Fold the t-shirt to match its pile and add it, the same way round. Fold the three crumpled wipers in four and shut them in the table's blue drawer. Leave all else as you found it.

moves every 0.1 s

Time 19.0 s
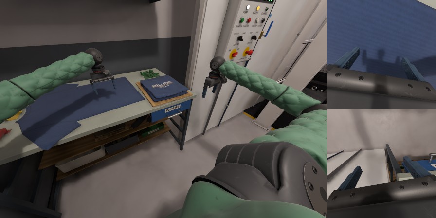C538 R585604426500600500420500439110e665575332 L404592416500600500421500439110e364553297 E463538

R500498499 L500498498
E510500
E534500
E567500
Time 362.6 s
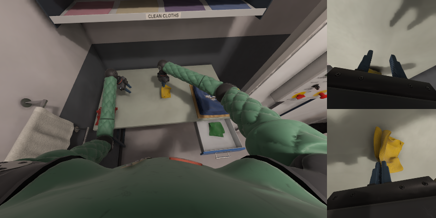C558 R501693432502600493565494424003e593618348 L427690417540591511493491599045e412669287 E500558

R511475489501505501500
R511476488501505501500
R512478486501506502500
R514478483501508501500
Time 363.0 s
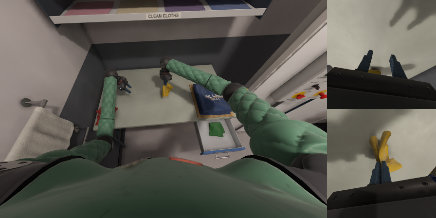C558 R506683428500600495560496420003e603617346 L426691417540591511493491599045e411669288 E500558

R516477479501510501500
R517477477501511501500
R519478476501511501500
R519479476500511500500
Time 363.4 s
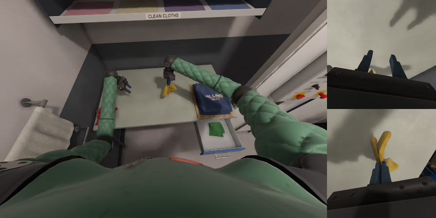C558 R513673418497600498546499411003e614617341 L426690417540591511493491599045e411669288 E500558

R517481477500511500500
R514484480500510500500
R511488485500509500500
R507491489500507500500
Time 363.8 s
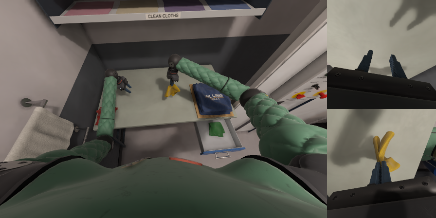C558 R519666411497600499532500405003e623617336 L426690418540591511493491599045e411669288 E500558

R504496494500504500500
hold
R500498499
hold
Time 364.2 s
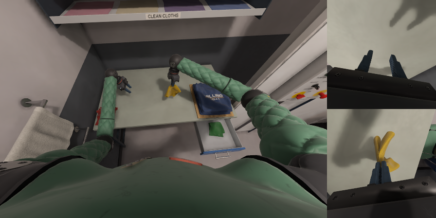C558 R520666409497600499529500404003e624617335 L426691418540591511493491599045e411669288 E500558

hold
hold
hold
R500499499
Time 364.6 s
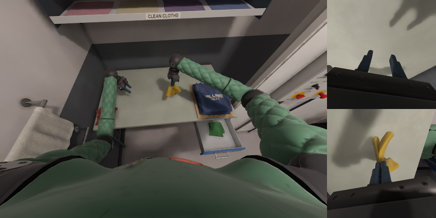C558 R520666409497600499529500404003e624617335 L426690418540591511493491599045e411669288 E500558

hold
hold
hold
hold
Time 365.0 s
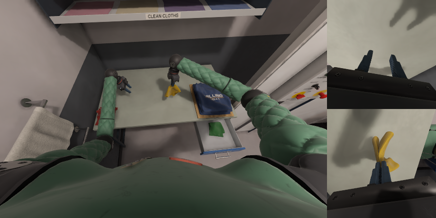C558 R520666409497600499529500404003e624617335 L426691418540591511493491599045e411669288 E500558

hold
R503498496500503500500
R506498492501505500500
R510499485501507500500
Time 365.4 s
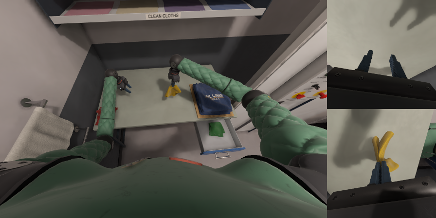C558 R521666408497600499527500404003e625618334 L426691418540591511493491599045e411669288 E500558

R514499480500507500500
R519500474499508500500
R522500470500509500500
R525500467500509499500
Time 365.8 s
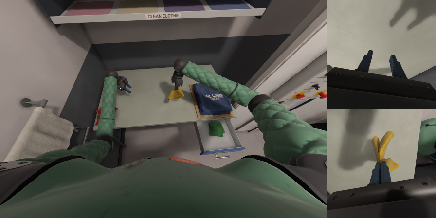C558 R527666400497600500516500401003e634619327 L426690418540591511493491599045e411669288 E500558

R526500465500509499500
R527500464499510500500e528498476
R527500464499510500500
R526500464500510499500
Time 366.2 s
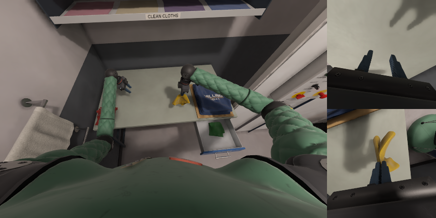C558 R539667384498600500501500400003e647619316 L426690418540591511493491599045e411669288 E500558

R526501465500509499500
R525501466500509500500
R526500467499510500500
R527500466499510499500
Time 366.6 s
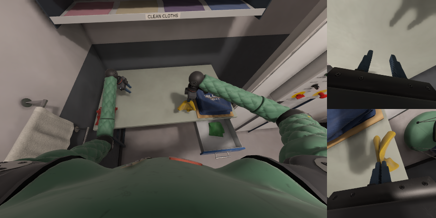C558 R550667370498600500487500401003e658617304 L426691418540591511493491599045e411669288 E500558

R528500466500510499500
R528501465500509499500
R529501463499510499500
R528501464499510500500
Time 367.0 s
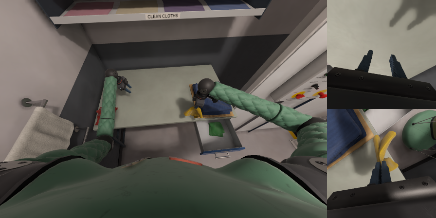C558 R561668358499600501475500403003e670612290 L426690418540591511493491599045e411669289 E500558

R527501465500510500500
R524502467500509499500
R522503468500509499500
R520504469500509500500
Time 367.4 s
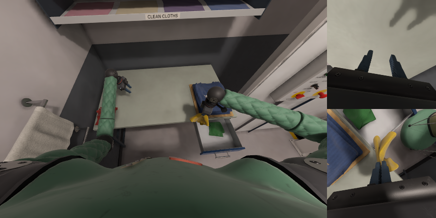C558 R572669345500600500462500408003e680604276 L426690418540591511493491599045e410669289 E500558

R518505470500508500500
R517507470499508500500
R516509471499507500500
R515511472500507500500
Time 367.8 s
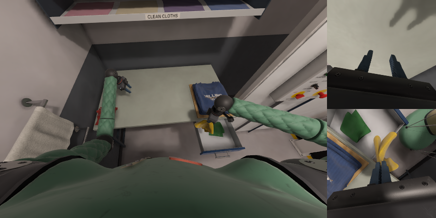C558 R581673331500600500450500413003e686596266 L426691419540591511493491599045e410669289 E500558

R513512474500507500500
R510513476500507500500
R508514477500507500500
R505515479500505500500
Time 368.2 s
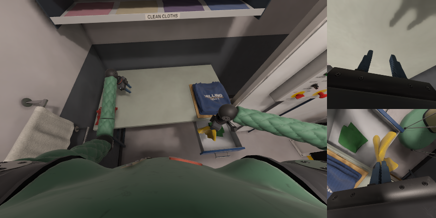C558 R586679321500600500442500419003e690590258 L426691419540591511493491599045e410669290 E500558

R502517481500504500500
R500519482500504499500
R499521482500504499500
R498521483500503500500
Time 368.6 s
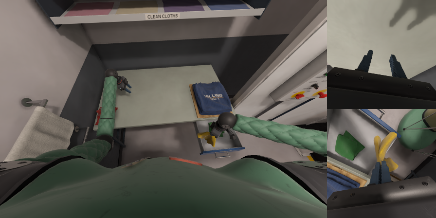C558 R586688314500600500437500422003e690592255 L426691419540591511493491599045e410669290 E500558

R498519485500503500500
R498513489
R498508492500502500500
R498504496
